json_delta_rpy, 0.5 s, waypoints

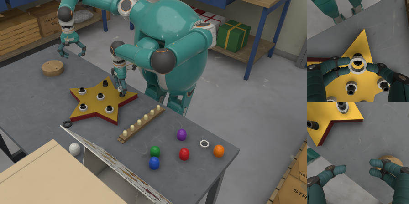R 357 -340 143, 1 1 -100, 74 -68 0, 48, tips 0 -33 129, 12 32 131, -12 32 131. L 318 -22 67, 0 1 -100, 46 89 1, 32, tips 0 26 129, 12 -23 131, -12 -23 131. Base. Camera 1048 808 948, -57 -49 -66, -66 75 1

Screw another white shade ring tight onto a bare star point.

{"right": {"thumb": {"thumb_x": 0.0, "thumb_y": 0.1, "thumb_z": 0.0}, "index": {"index_x": 0.0, "index_y": 0.1, "index_z": -0.1}, "middle": {"middle_x": 0.0, "middle_y": 0.1, "middle_z": -0.1}}, "left": {"position": {"x": -0.3, "y": 1.0, "z": -21.9}, "rotation": {"roll": -0.1, "pitch": 0.7, "yaw": -0.2}, "grip": 0.14, "thumb": {"thumb_x": 0.0, "thumb_y": -9.7, "thumb_z": -4.1}, "index": {"index_x": 0.0, "index_y": 9.0, "index_z": -3.1}, "middle": {"middle_x": 0.0, "middle_y": 8.0, "middle_z": -3.2}}}
